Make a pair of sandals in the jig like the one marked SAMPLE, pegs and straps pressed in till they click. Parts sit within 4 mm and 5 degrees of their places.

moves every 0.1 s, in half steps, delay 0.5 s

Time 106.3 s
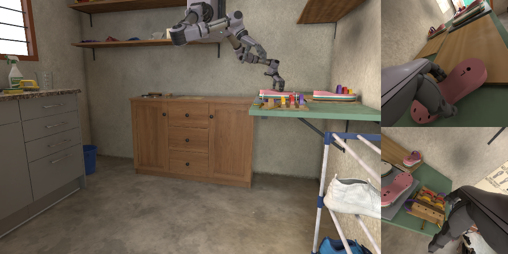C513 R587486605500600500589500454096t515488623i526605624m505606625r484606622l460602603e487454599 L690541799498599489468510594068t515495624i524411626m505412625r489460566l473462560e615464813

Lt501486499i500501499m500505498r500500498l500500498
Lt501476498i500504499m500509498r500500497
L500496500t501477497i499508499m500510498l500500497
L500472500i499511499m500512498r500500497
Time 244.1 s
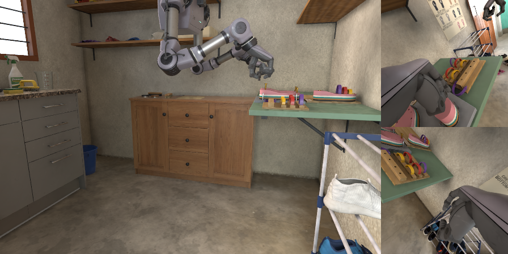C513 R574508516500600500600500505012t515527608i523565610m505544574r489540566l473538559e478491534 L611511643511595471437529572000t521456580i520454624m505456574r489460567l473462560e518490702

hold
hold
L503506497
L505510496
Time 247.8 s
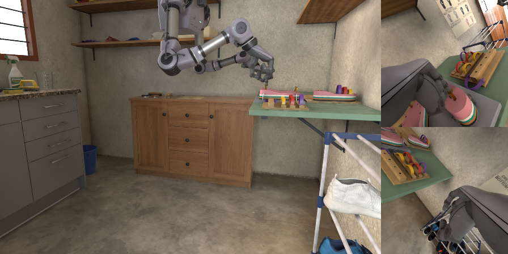C513 R574508516500600500600500505012t515527608i523565610m505544574r489540566l473538559e478491534 L619520646520593470436535568000t521456580i520454624m505456574r489460567l473462560e518491701

L492522509
L488522508i500504498
L487522504
L487520500i500504499
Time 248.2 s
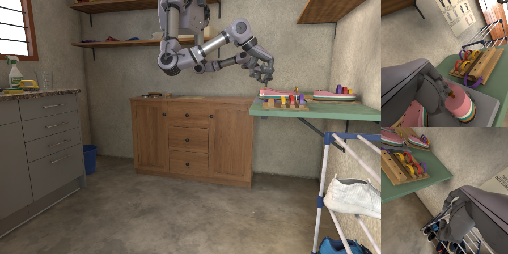C513 R574508516500600500600500505012t515527608i523565610m505544574r489540566l473538559e478491534 L619521646519594470436535568000t521456580i520456624m505456574r489460567l473462560e518491701

L491522497
L494522496i500503499
L497522497
L500520500
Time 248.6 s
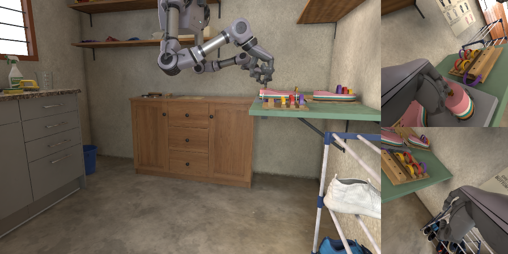C513 R574508516500600500600500505012t515527608i523565610m505544574r489540566l473538559e478491534 L619522647519593470436535568000t521456580i520455624m505456574r489460567l473462560e518490701

L502522506
L499522509
L496524512
L491524511i500502499
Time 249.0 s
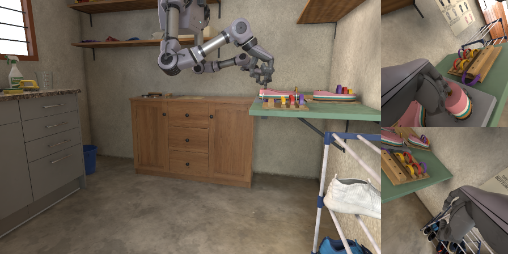C513 R574508516500600500600500505012t515527608i523565610m505544574r489540566l473538559e478491534 L618524646519593470436535568000t521456580i520454624m505456574r489460567l473462560e517491700

L490524508i500502499
L491524503i500502499
L491522499i500503499
L494524496
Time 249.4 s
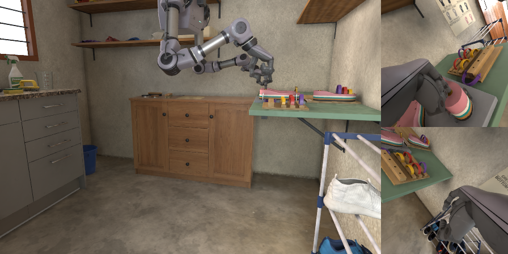C513 R574508516500600500600500505012t515527608i523565610m505544574r489540566l473538559e478491534 L619524646519593469436535568000t521456580i520454624m505456574r489460567l473462560e517491700

L496526495
L498528501i500501499
L499528503
Li500497501
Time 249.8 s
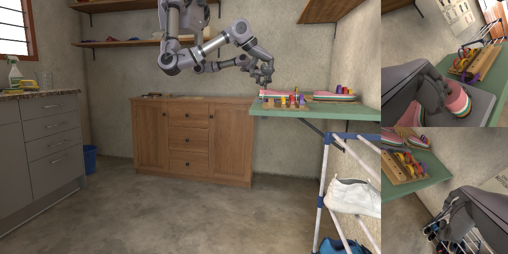C513 R574508516500600500600500505012t515527608i523565610m505544574r489540566l473538559e478491534 L619525647520593470436535568000t521456580i520454624m505456574r489460567l473462560e517491700

Li500497501
hold
Li500496501
L497520503
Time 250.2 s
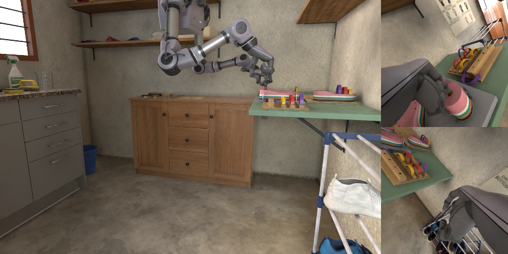C513 R574508516500600500600500505012t515527608i523565610m505544574r489540566l473538559e478491534 L619525646520593470436536568000t521457581i520456623m505456574r489460567l473462560e517491699

L495500504i500495501
L504478501i500495501
L532460489
L561460482i500499500
L582478475
L592494473
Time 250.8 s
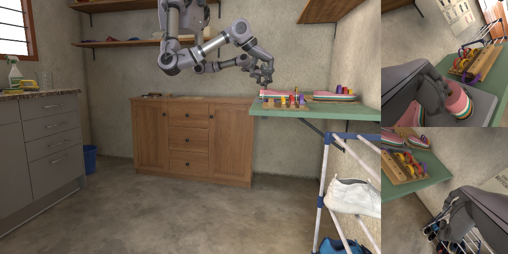C513 R574508516500600500600500505012t515527608i523565610m505544574r489540566l473538559e478491534 L619525646519594470436535568000t521457581i520455624m505456574r489460567l473462560e518491700

L598500472i500499500
L598500472
L597500470i500499500
L592502472
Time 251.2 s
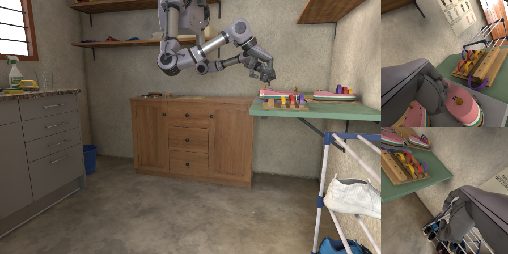C513 R574508516500600500600500505012t515527608i523565610m505544574r489540566l473538559e478491534 L626519645518594471436534569000t521457580i520455624m505456574r489460567l473462560e525492696

L569508479i500499500
L544514487
L522510495
hold
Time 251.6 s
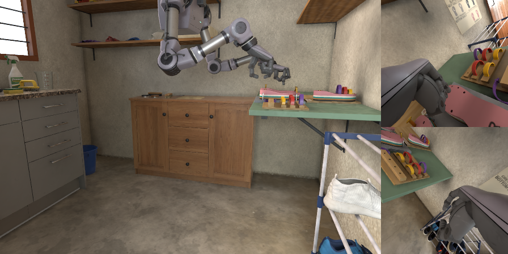C513 R574508516500600500600500505012t515527608i523565610m505544574r489540566l473538559e478491534 L650518638518594471436534569000t521457581i520456623m505456574r489460567l473462560e550489680

hold
hold
hold
L499508504
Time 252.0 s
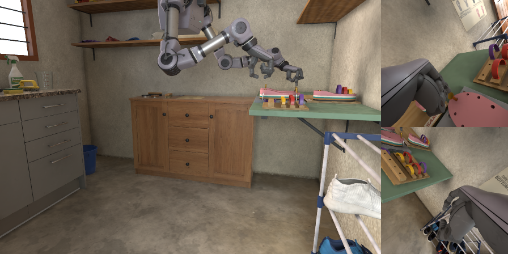C513 R574508516500600500600500505012t515527608i523565610m505544574r489540566l473538559e478491534 L662519633518594471436534569000t521457581i520456623m505456574r489460567l473462560e560484675

L498514507
L497510505
hold
L500500500
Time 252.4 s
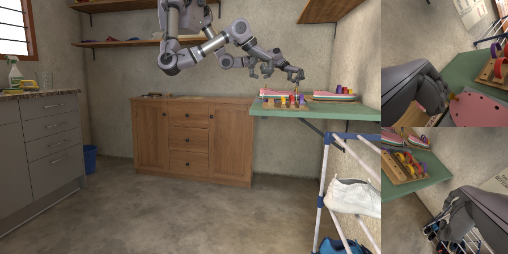C513 R574508516500600500600500505012t515527608i523565610m505544574r489540566l473538559e478491534 L663520633518594471436534569000t521457581i520456623m505456574r489460567l473462560e560484674

hold
hold
L498506501
L498512501
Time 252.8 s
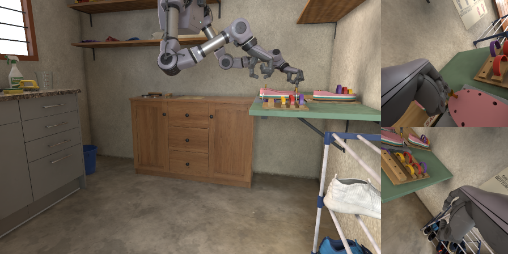C513 R574508516500600500600500505012t515527608i523565610m505544574r489540566l473538559e478491534 L663521634519594471436534569000t521457581i520456623m505456574r489460567l473462560e560484675

L496514499
L494518500
L491522497
L490524495i500499501
L497516491
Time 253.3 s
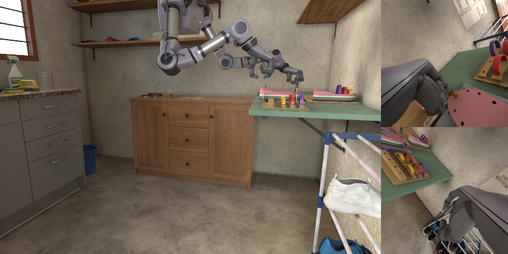C513 R574508516500600500600500505012t515527608i523565610m505544574r489540566l473538559e478491534 L663522634519594471436534569000t521457581i520456623m505456574r489460567l473462560e560484675

L499520492i500497501
L499524496i500498500
L499526503i500499500
L494526508i500497501
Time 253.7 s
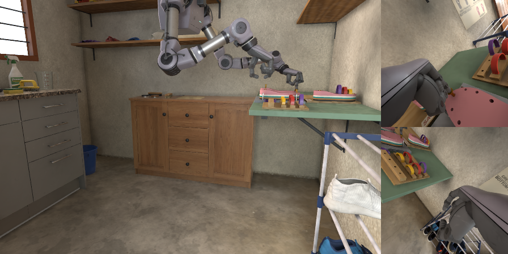C513 R574508516500600500600500505012t515527608i523565610m505544574r489540566l473538559e478491534 L662524634519594471436535568000t521457581i520455624m505456574r489460567l473462560e559485675

L491528511i500498501
L489528510i500495502
L487528506
L487528500i500498501
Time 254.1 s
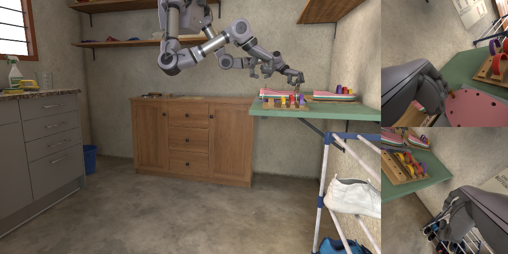C513 R574508516500600500600500505012t515527608i523565610m505544574r489540566l473538559e478491534 L663525632520593470436535568000t521456580i520453624m505456574r489460567l473462560e560484674

L489528493i500501500
L493528492i500503499
L496528493i500505498
L495530497
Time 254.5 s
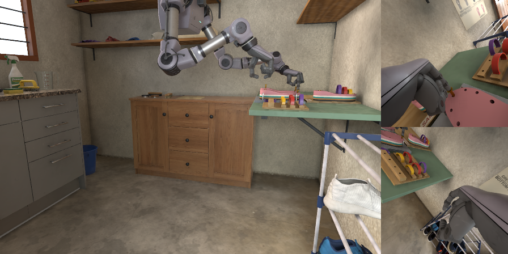C513 R574508516500600500600500505012t515527608i523565610m505544574r489540566l473538559e478491534 L663525634520593470436536568000t521456580i521448626m505456574r489460567l473462560e559485675

L496530501
L493532504
Li500499501
L492532507
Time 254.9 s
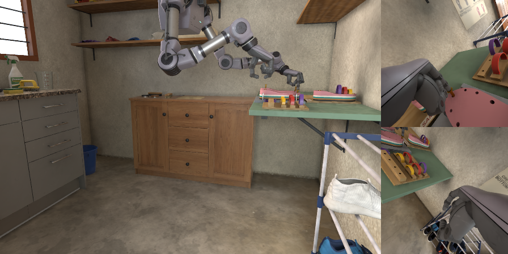C513 R574508516500600500600500505012t515527608i523565610m505544574r489540566l473538559e478491534 L663525633520593470436536568000t521456580i520452625m505456574r489460567l473462560e559485674

hold
Li500501500
L491530509
L488530515
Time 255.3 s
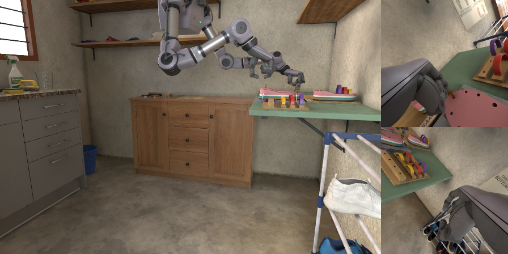C513 R574508516500600500600500505012t515527608i523565610m505544574r489540566l473538559e478491534 L664525632520593469436536568000t521456580i520454624m505456574r489460567l473462560e560484674

L485528511i500501500
L484528508i500501499
L485530501i500503499
L486530496
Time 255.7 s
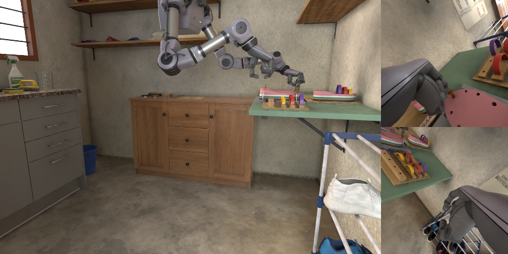C513 R574508516500600500600500505012t515527608i523565610m505544574r489540566l473538559e478491534 L664525632520593469436536568000t521456580i520454624m505456574r489460567l473462560e560484674

L490530495i499510497
L494532494i499507497
L496532499i499507497
L494532506
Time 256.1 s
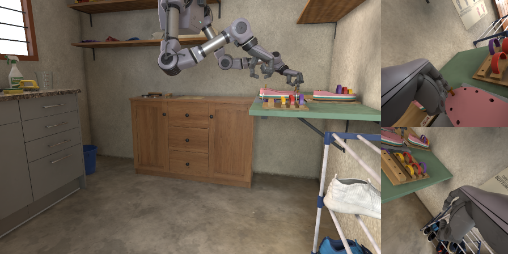C513 R574508516500600500600500505012t515527608i523565610m505544574r489540566l473538559e478491534 L663525634520593470436536568000t521456580i521448626m505456574r489460567l473462560e559485675

L489532512i500504498
L487532513
L483532512
L480532509
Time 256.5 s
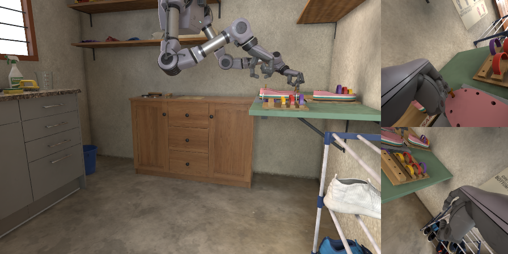C513 R574508516500600500600500505012t515527608i523565610m505544574r489540566l473538559e478491534 L664525632520593470436536568000t521456580i520455624m505456574r489460567l473462560e559485674

L482532502i500503499
L489520493
L493522492i500502499
L494526496i500501500
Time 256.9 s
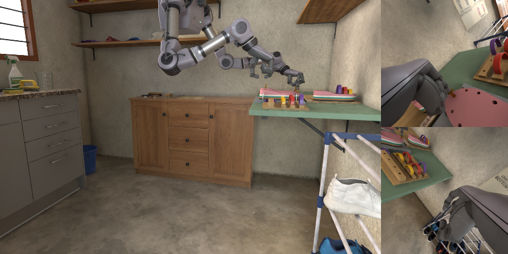C513 R574508516500600500600500505012t515527608i523565610m505544574r489540566l473538559e478491534 L664525633520593469436536568000t521457580i520455624m505456574r489460567l473462560e560484674

L497526499
L499522503
hold
L497520503
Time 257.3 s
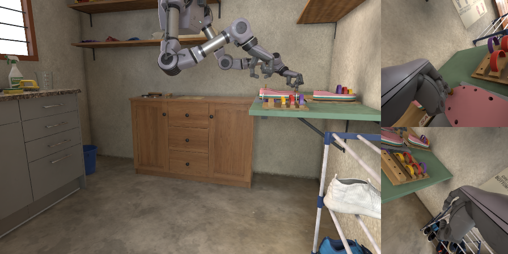C513 R574508516500600500600500505012t515527608i523565610m505544574r489540566l473538559e478491534 L662527633520594471436535568000t521457580i520455624m505456574r489460567l473462560e559485674

L497518503i500499500
hold
L497514503i500496502
L498492501i500495502
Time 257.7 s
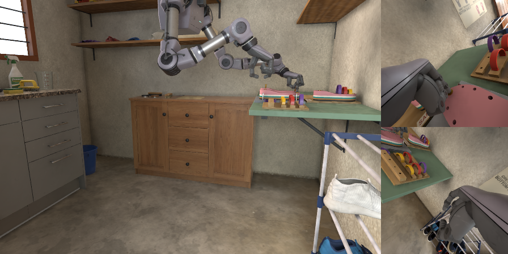C513 R574508516500600500600500505012t515527608i523565610m505544574r489540566l473538559e478491534 L663529633519594470436535568000t521457580i520456623m505456574r489460567l473462560e560484674

L503466503
L511444520i500498501
L519442544
L526466571
L532488589
